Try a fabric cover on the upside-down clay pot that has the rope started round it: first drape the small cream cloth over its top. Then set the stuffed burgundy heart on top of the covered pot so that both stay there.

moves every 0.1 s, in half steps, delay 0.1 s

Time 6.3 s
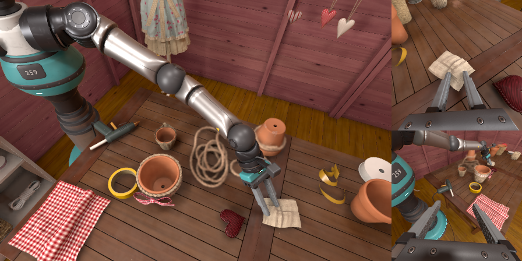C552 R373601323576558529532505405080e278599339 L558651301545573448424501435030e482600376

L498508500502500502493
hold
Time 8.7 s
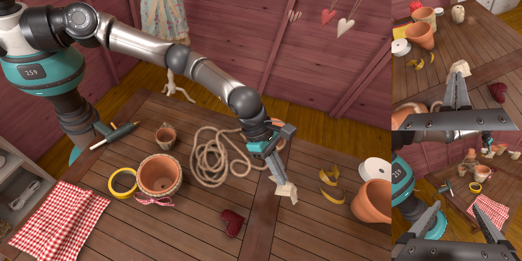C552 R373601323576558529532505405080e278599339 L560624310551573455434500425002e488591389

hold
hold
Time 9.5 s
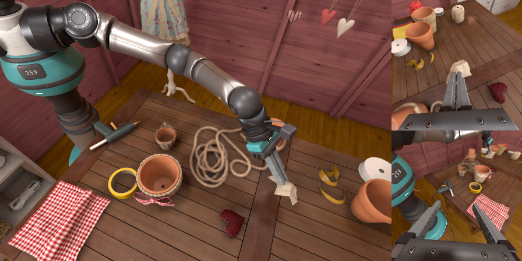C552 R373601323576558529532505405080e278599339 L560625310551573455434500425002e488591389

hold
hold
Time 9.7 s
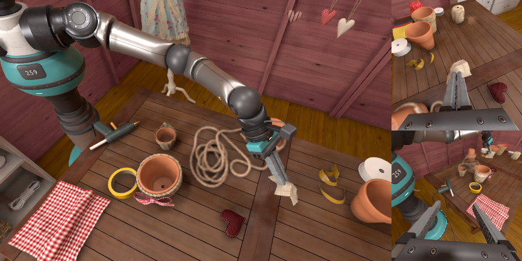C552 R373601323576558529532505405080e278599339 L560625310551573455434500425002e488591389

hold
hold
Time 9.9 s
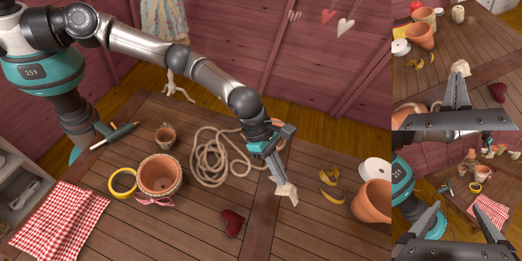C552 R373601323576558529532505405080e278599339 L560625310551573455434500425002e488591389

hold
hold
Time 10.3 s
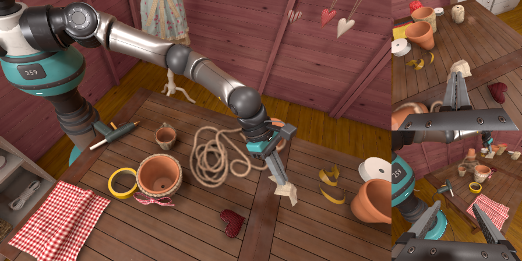C552 R373601323576558529532505405080e278599339 L560624310551573455434500425002e488591389

hold
hold
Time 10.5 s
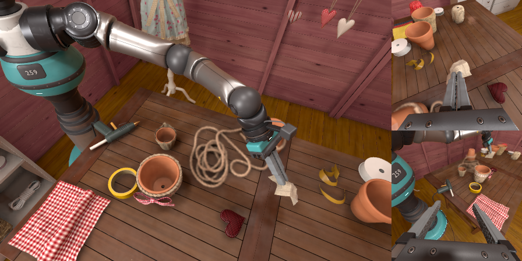C552 R373601323576558529532505405080e278599339 L560624310551573455434500425002e488591389

hold
hold
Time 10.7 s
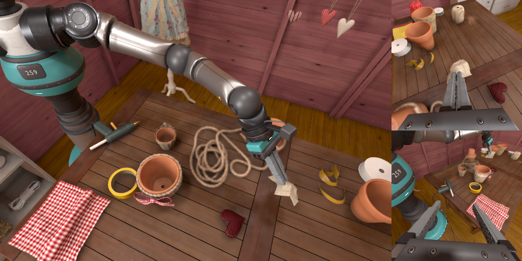C552 R373601323576558529532505405080e278599339 L560624310551573455434500425002e488591389

hold
hold
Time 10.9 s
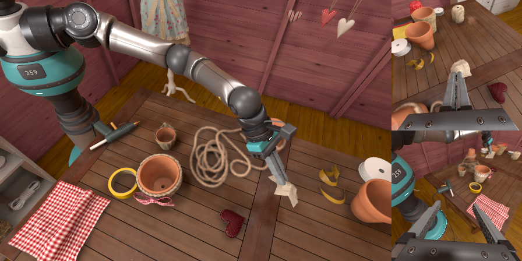C552 R373601323576558529532505405080e278599339 L560624310551573455434500425002e488591389

L504488509502498500500
L509474525502496502500
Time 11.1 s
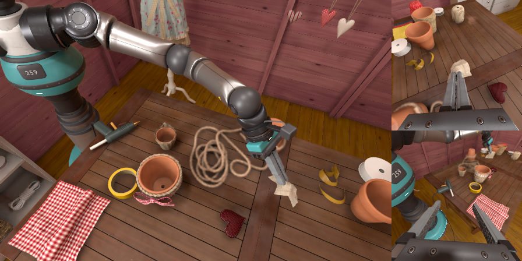C552 R373601323576558529532505405080e278599339 L560624310551573455434500425002e488591389

L514456544503492506500
L520444561503488507500
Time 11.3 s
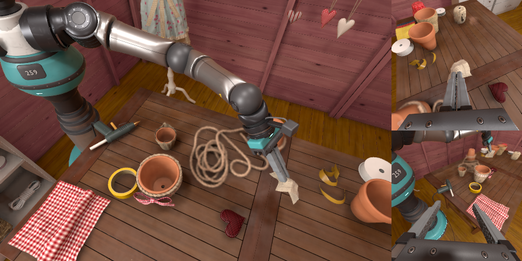C552 R373601323576558529532505405080e278599339 L561622312552574456435500424002e489590390

L525442577505486507500
L527450589505486507500
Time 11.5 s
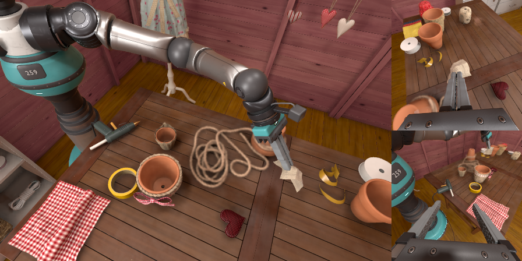C552 R373601323576558529532505405080e278599339 L563616319552575459439499421002e490587393

L533464600505484507500
L534480603508484509500
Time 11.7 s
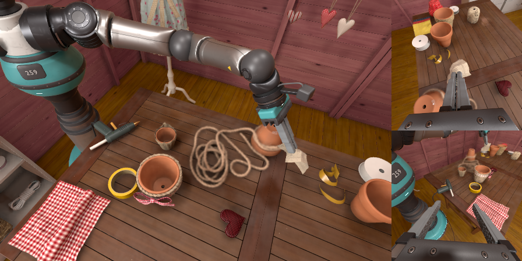C552 R373601323576558529532505406080e278599339 L565610328552577464443499418002e491583397

L534494605508484509500
L534506605506484509500
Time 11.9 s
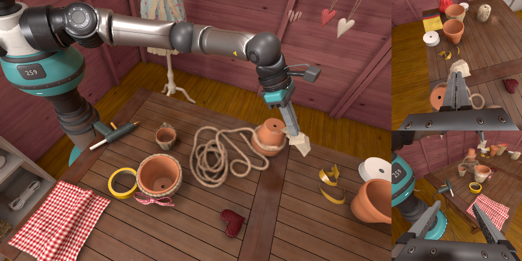C552 R373601323576558529532505405080e278599339 L569607340551580468448499415002e492580402

L531514598505486507500
L524524583505488507500
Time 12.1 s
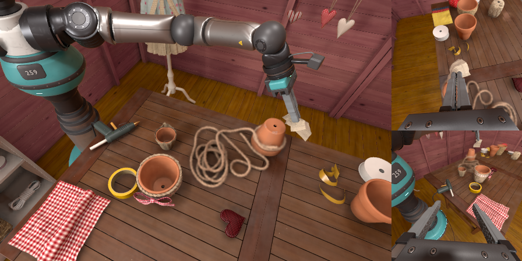C552 R373601323576558529532505406080e278599339 L572607351551582473453500412002e492577407

L512542553
L500556522500498502500
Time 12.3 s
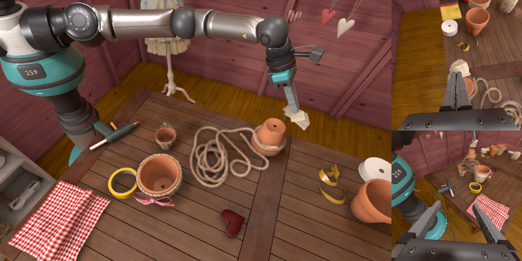C552 R373601323576558529532505405080e278599339 L575609360550584477457500410002e491574411

L487556505
L475550495
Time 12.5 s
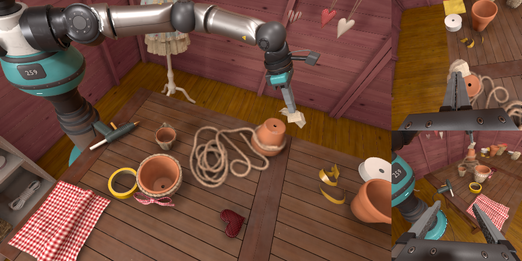C552 R373601323576558529532505405080e278599339 L575614363550584477458501409002e491571415

L466536490
L463522487500498502500
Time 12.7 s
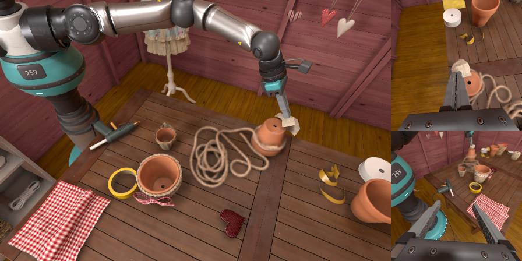C552 R373601323576558529532505405080e278599339 L573620362550584477458501409002e490568417

L461516485
L460514483
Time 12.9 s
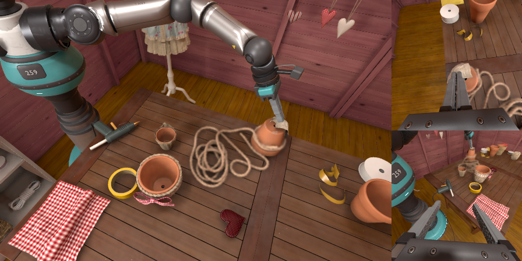C552 R373601323576558529532505405080e278599339 L569622361550584478459501409002e489565418

L462514485
L469516486498502502500
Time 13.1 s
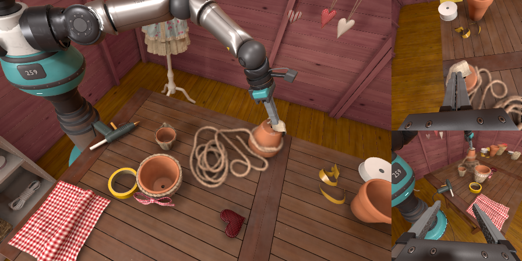C552 R373601323576558529532505406080e278599339 L566623360550584478459501409002e489563420

L478516490
hold
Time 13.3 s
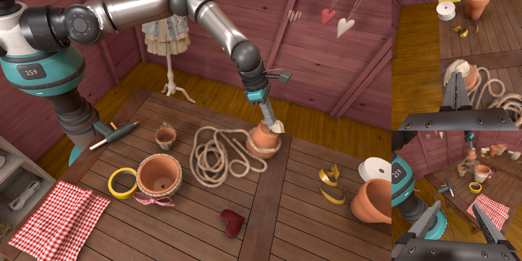C552 R373601323576558529532504405080e278599339 L563623358551583478459501409002e488561421

L498516498
hold
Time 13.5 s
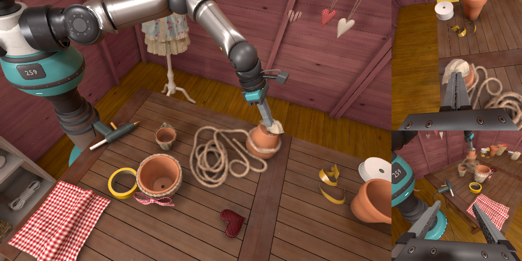C552 R373601323576558529532505405080e278599339 L561623357551583477459500409002e488561421

hold
hold
